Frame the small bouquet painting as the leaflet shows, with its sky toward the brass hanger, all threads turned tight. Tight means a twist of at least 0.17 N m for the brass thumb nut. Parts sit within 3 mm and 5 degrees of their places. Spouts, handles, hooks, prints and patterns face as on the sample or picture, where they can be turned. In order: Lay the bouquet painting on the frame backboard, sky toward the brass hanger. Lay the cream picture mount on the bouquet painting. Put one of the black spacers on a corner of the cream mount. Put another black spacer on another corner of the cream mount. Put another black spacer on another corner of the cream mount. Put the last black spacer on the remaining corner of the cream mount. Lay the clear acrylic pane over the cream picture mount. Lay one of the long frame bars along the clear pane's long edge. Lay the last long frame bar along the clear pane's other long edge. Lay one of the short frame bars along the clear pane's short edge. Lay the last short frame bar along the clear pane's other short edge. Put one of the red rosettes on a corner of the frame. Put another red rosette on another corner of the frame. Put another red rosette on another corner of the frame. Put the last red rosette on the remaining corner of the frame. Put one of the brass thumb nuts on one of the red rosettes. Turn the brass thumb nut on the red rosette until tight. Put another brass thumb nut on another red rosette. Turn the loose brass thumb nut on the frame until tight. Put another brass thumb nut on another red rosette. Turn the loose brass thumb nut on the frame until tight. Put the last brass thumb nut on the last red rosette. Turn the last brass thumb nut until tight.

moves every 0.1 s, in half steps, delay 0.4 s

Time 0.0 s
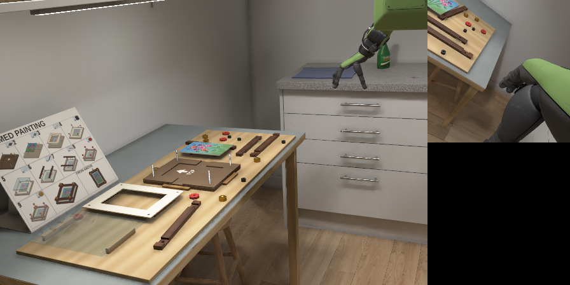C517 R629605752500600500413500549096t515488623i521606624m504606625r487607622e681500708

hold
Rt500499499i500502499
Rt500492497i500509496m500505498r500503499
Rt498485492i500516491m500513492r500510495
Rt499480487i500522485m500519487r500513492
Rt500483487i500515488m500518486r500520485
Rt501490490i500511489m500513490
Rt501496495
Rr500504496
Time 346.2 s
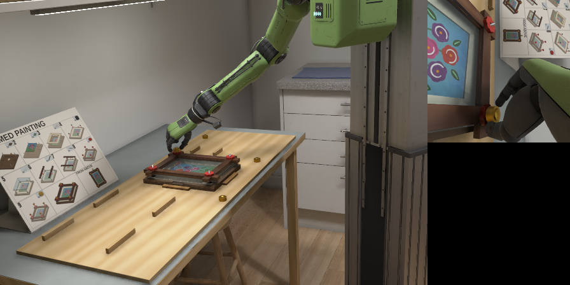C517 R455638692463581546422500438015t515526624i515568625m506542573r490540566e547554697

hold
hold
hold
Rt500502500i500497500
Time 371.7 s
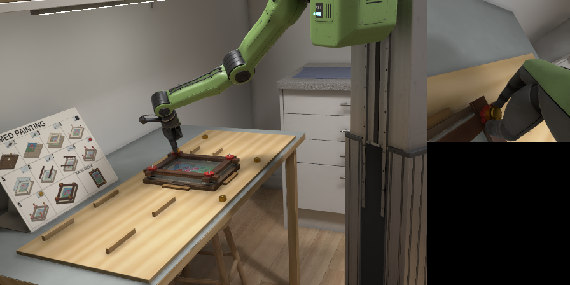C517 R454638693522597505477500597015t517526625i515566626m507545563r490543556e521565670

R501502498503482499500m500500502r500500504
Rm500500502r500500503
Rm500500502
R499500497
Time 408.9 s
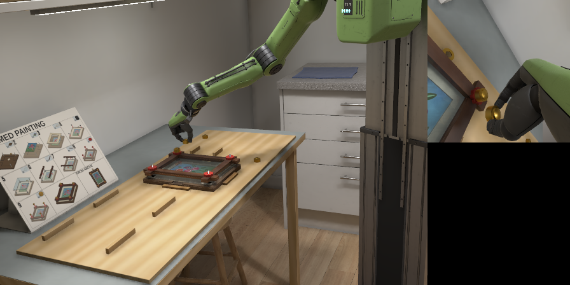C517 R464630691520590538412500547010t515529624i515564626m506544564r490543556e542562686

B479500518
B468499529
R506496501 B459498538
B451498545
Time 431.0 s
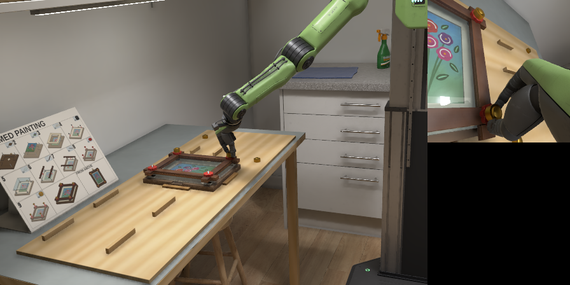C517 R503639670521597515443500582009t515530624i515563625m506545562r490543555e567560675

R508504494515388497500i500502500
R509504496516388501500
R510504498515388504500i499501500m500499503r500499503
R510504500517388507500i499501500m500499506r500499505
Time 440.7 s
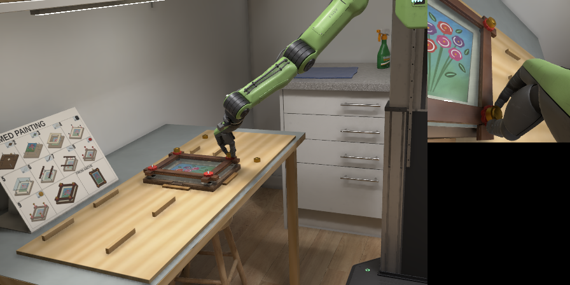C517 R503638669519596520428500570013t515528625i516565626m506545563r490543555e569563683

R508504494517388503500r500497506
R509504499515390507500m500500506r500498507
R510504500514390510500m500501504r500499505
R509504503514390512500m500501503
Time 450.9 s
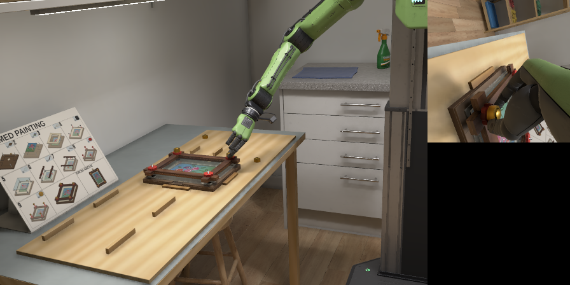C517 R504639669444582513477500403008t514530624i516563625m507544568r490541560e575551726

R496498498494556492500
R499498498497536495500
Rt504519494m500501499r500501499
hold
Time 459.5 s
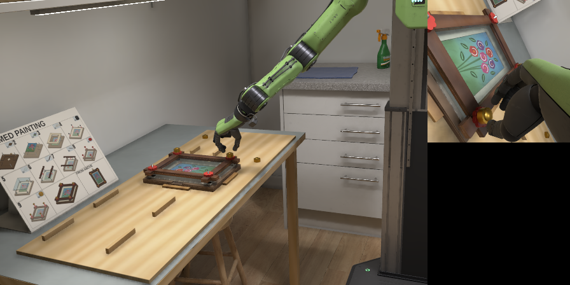C517 R503634669507593537402500518028t515526624i524569625m506568625r490540566e572564698

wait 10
R500500500
R500502500
R500504500498500501500
R500508500
R501510502497500500500
R502510499
R503512500497500500500
R500512500496500501500
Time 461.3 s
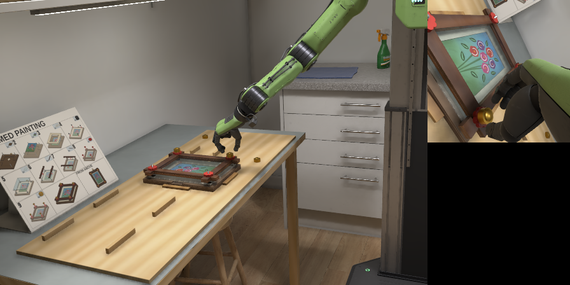C517 R503634669506593536402500518030t515525625i524569626m506569625r490540566e573564698

R500510500
R500506500
hold
hold
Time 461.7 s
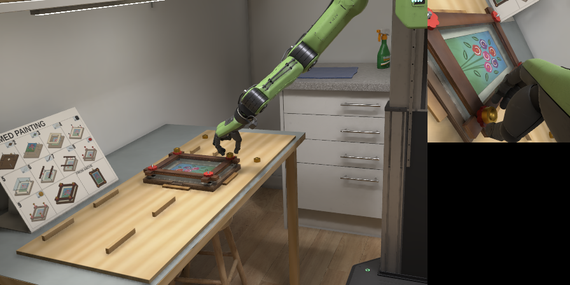C517 R503637669506594534402500518030t515525625i524569626m506569625r490540566e573565698

hold
R500500500t500506500i500494500m500495500
hold
Rt500506500i500494500m500495500
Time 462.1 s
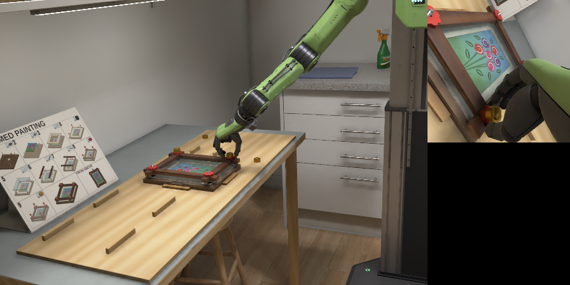C517 R503638669506594533402500518030t515525625i524569626m506569625r490540566e573565698

Rt501500500i500494500m500495500
Ri500494500m500495500
Ri500495500m500495500
Rt500507499i499496499m500498499
R503502500t501518495i499493497m500495497r500500498
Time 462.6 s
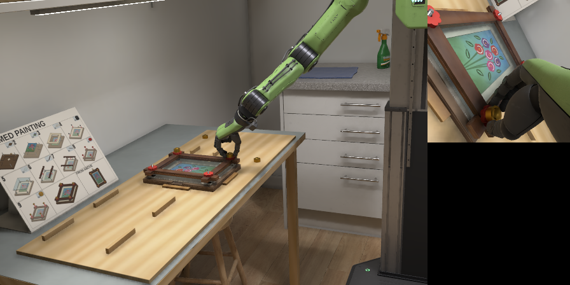C517 R503638669506594533402500518021t514528625i524563626m506564625r490540566e573565698

Rt502526491i498489495m499492495r500500497
Rt503527490i498487495m499490495
Rm499489495r500500497
Rt503525491r500500497
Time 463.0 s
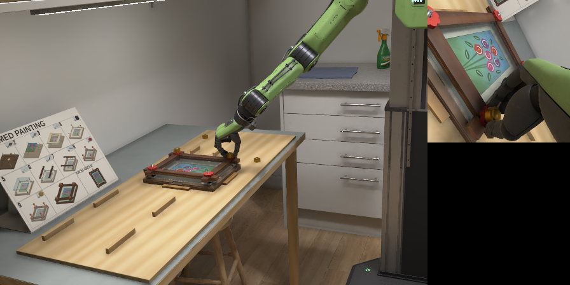C517 R503638669506594533402500518018t515528625i524561626m506561625r490540566e573565698

R500502500500506500500
R500502500497516500500i497486495m500490496r500500497
R500502500497524500500
R498502501497526500500
R501502502497526500500r500501498
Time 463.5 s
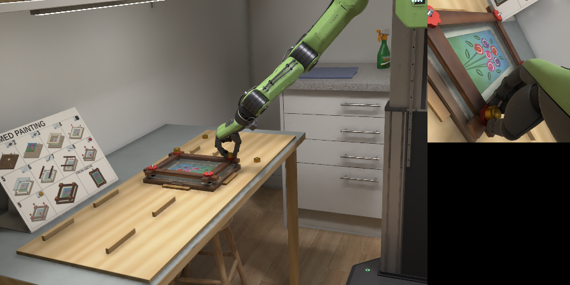C517 R503638669506594533402500519016t515530624i524561625m506560625r490540561e573565698

R501502502498526501500
R502502503498528501500
R502502503498528501500t505525491i498488496m499488495r500501499
R502502503498526501500
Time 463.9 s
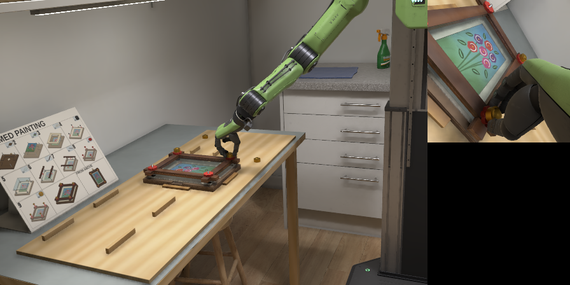C517 R503638669511595529406500535016t514530624i524560625m506561625r490540559e572565692

R502502503498526501500
R504502502500522500500t508525491r500501499
R504504502
hold
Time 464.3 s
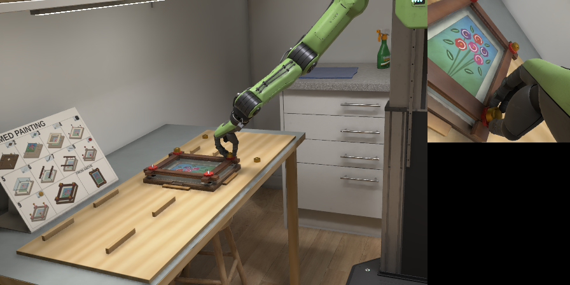C517 R502638668515596525415500552016t512530624i524559625m506562625r490542557e571564687

hold
R503504505500512500500
R503504505500524500500t509524492
R502504503500528500500
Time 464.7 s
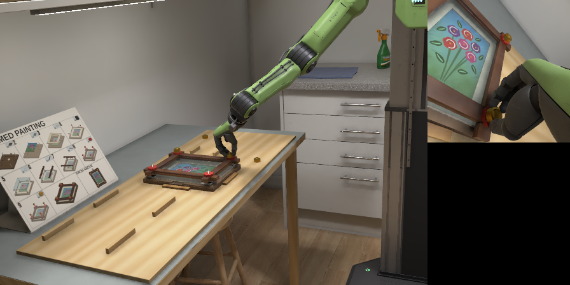C517 R502638668517596522421500562014t511531624i524559625m506562625r490543556e570563684

R503504505498528501500t511524492
R503504505498528501500
R505504507498528501500t513523492m499486494
R505504507500528503500
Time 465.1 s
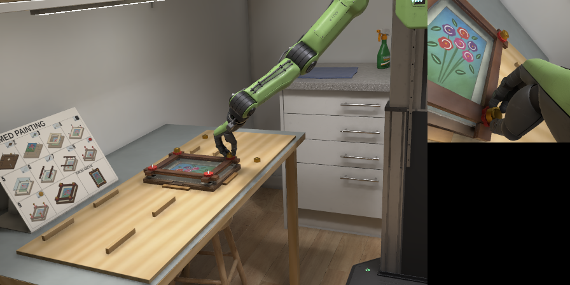C517 R502638668519596520428500570014t511532624i525559625m506562625r490543556e568562680

R506504505498528504500
R505504504498526504500t513524491i497488495m500488495
R505504504498524504500
R506504505500516503500
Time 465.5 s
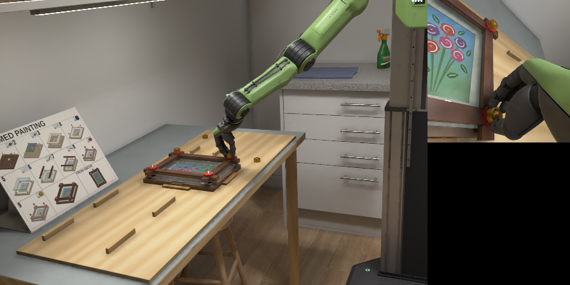C517 R502638669521597514443500582014t511532624i525558625m505562625r490543556e566559674

hold
R505506504500504500500t514521492i496490496m501489495
Rt513515495i496492497m501491496r500500501
Rt510509498i497496499m501494498r500499502
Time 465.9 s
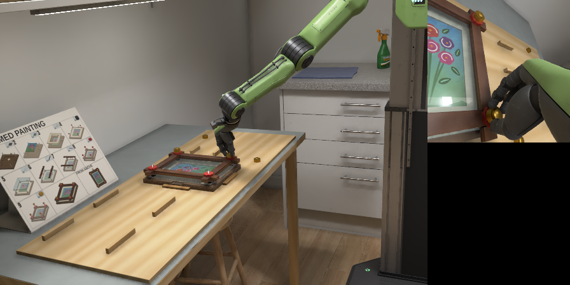C517 R502638669520598509458500591013t511532624i525558625m505561625r490543556e564556669

Rt507506499i498497499m500495499
Rt502503500i500498500m500498500r500500499
Rt500501499i501499499m499501500
Rt500500499i501500499m499503500
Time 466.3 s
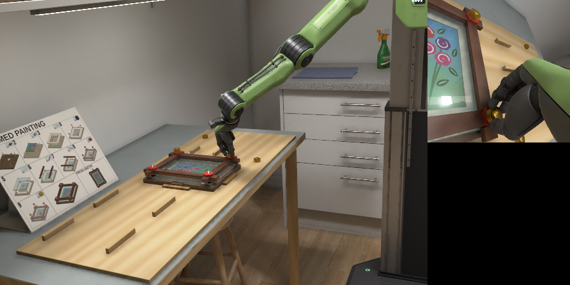C517 R502638669520598508459501591014t511532624i525559625m506562625r490543556e564556669

Rt500498499i500502499m500504500
Rt500497500i500503500m500505500
Rt502492500i499511500m500508500r500499504
Rt503494501i499512500m500506500r500497506
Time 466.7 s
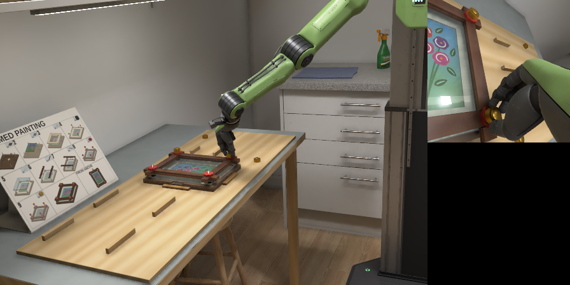C517 R503638669520598508460500592017t511529624i526561626m506562625r490543556e564556669

Rt503496501i498509500r500498508
Rt503499500i499502500
R500496500t502500500i499498500r500500504
R500484500503502500500
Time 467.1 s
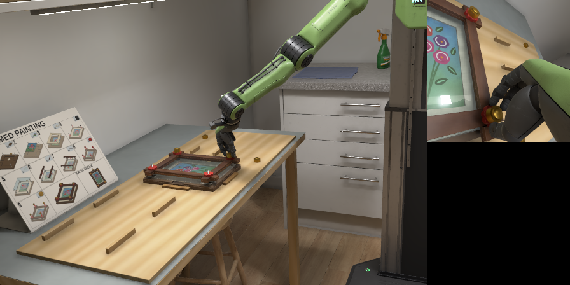C517 R503638669520598508460500592029t511524624i525568625m506569625r490542558e564556669

R500470500507504500500r500500502
R499464498507506500500
R502468499506506498500
R502482499
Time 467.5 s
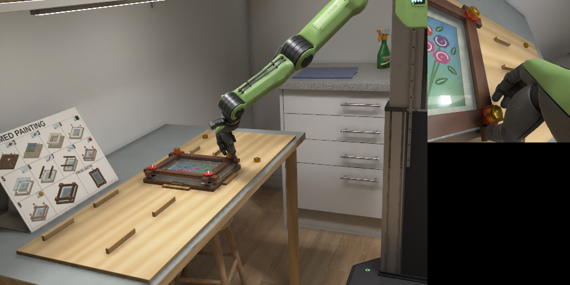C517 R503638669520598509460500592035t515522624i524572625m506571625r490540565e564556669

R500494500
hold
hold
hold
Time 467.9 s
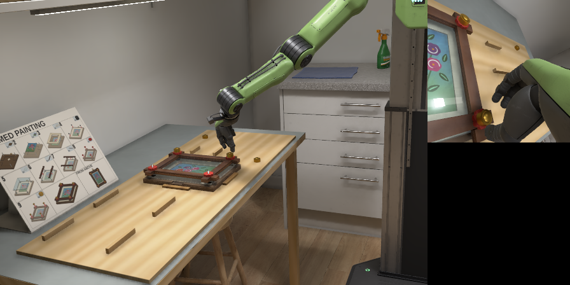C517 R503631669521597512464496593035t515522624i524571625m506571625r490540566e563556671

Rt500497501i500505502m500496498
Rt500487502i498516502m499484487
Rt500475501i496526501m499474469
Rt500472498i495528497m500477460
Rt500478497i494519496m501489468
Ri495508497m501499481
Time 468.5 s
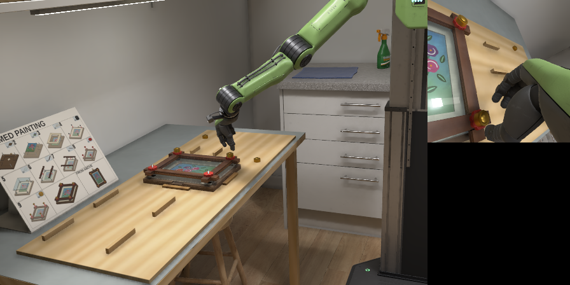C517 R503631669521597512464496593037t515520625i524574626m506569624r490540566e563556671

Rm501500491
Rm500500495
R500500500500498500500t500503501i499496501m500499497
R496498498500490500500t500511501i499488501
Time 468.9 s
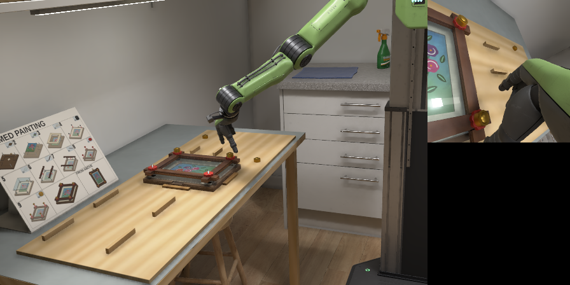C517 R503631669521597512464496593068t515490624i517602625m506544582r490540566e563556671

R492498496500482500500i500488500
R490498492497474500500t500513500i500492499
R490498490499466498500t500511500i500492499
R494496487499464498500t500512500i500487500
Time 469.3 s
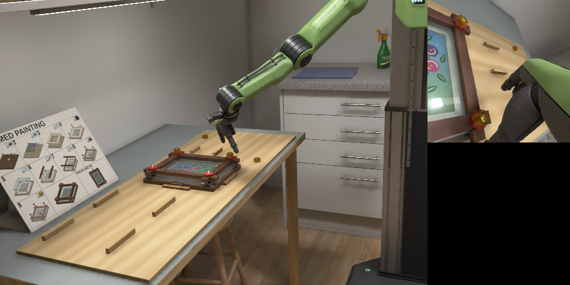C517 R503631669521597513463496593068t515489624i515600625m506544575r490540566e564556672

R495496486499464498500t500513500i500487500
R500496486500464497500t500511500i500488500
R501496484500464497500t500510500i500495500
R504496485502464499500t500508500i500495500
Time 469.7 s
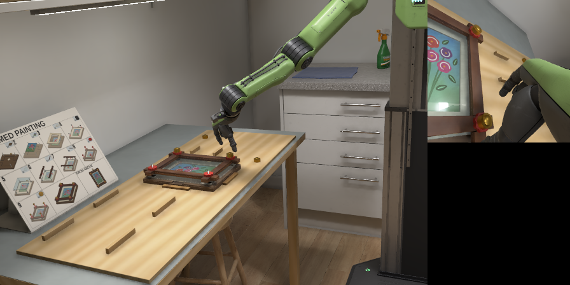C517 R501630667519597516444497583045t515505624i515587625m506543574r490540566e566559678

R506496484502464499500t500501500i500496500
R509496484503464498500t501508498i501487498m500500498r500500498
R509498484503464498500t500502500i500498500m500501500r500500499
R510500483503464498500t501511498i501491498m500500499r500500498
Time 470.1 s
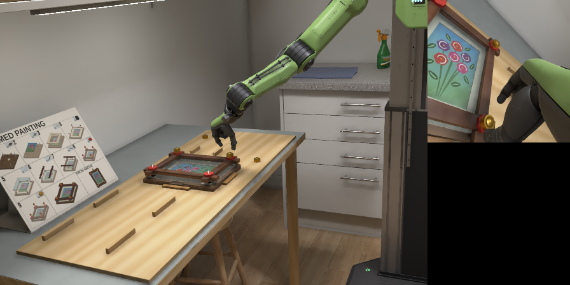C517 R500629665515597521423498564025t515518624i515574625m506543574r490540566e568562685

R510502483503464498500t500498501i500505501m500500502r500500501
R513502484503464498500m500500501
R513502484503464498500i499506501
R515504482503464498500
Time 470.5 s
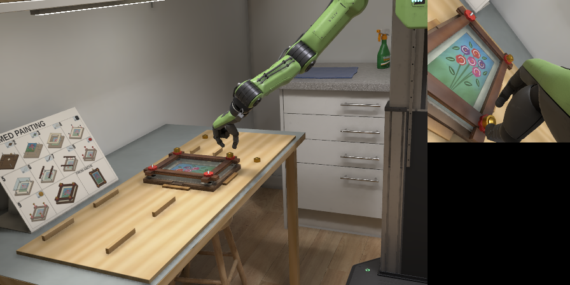C517 R502629662510596527409498541016t515524624i515567625m506544573r490540565e571564691

R515506482503464498500
R516506484503464498500
R516506484504464499500
R516506484504464499500
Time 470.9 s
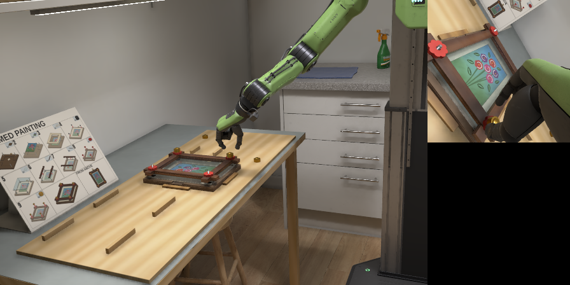C517 R504629658504595531401499515019t515523624i515571625m506544574r490540566e573564697

R516508484504464499500
R516510484504466499500
R517510483503466500500
R517510483503464500500
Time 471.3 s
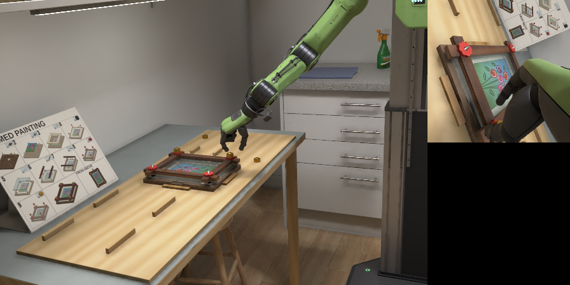C517 R507630655496594534401500487020t515522625i515571625m506544574r490540566e575565702

R517508483504464502500
R519508485504464502500
R519506485502464503500
R520506486502464503500
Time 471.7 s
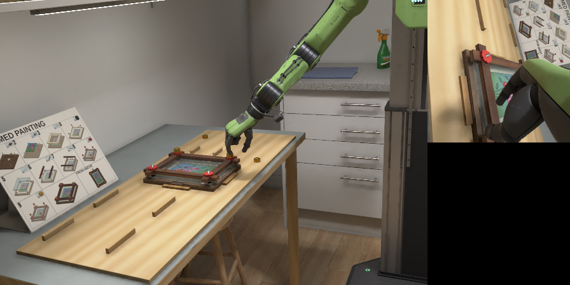C517 R510632652487593535408501462020t515522625i515571625m506544574r490540566e577565706

R520506486503466505500
R518504487502474503500
R513504491502480503500
R508502494
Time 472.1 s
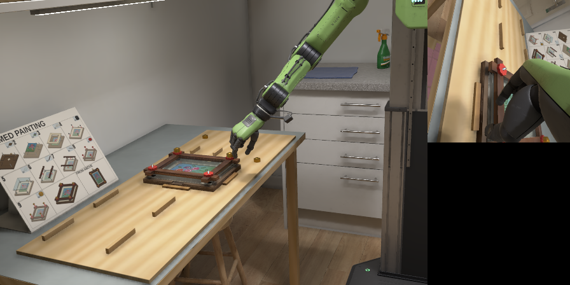C517 R514633649475591532421501438020t515522625i515571625m506544574r490540566e579565710

hold
hold
R500500500
B499500500
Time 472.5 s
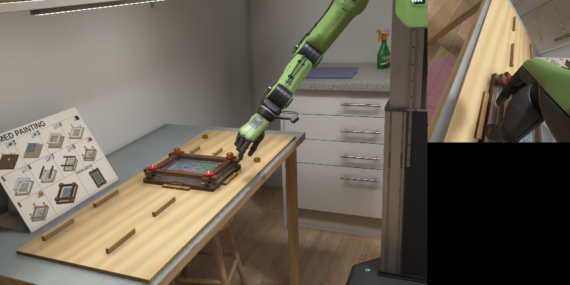C517 R516634646467590529434500425020t515522625i515571625m506544574r490540566e580565712

B491500496
B476500490
B461501483
B451501478
B449501478
